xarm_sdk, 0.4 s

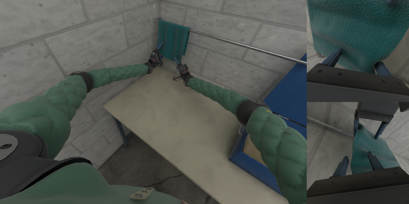R 1073 180 203, 64 69 34, -64 24 73, 58. L 1105 303 259, 88 -30 38, 36 -12 -93, 92. Base. Head 20 49. Camera 143 31 770, 61 22 -76, 34 -94 0
right.set_servo_cartesian([1072.5, 180.2, 203.4, 65.0, 36.3, 121.6])
right.set_gripper_position(448)
left.set_servo_cartesian([1104.6, 302.6, 258.6, -67.9, 0.1, -108.5])
left.set_gripper_position(711)
base.move(0.0, 0.0, 0.0)
head.move(20.1, 48.8)

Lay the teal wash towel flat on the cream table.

right.set_servo_cartesian([1072.5, 179.7, 204.0, 65.0, 36.3, 121.6])
right.set_gripper_position(355)
left.set_servo_cartesian([1109.6, 301.1, 243.7, -67.9, 0.0, -108.5])
left.set_gripper_position(618)
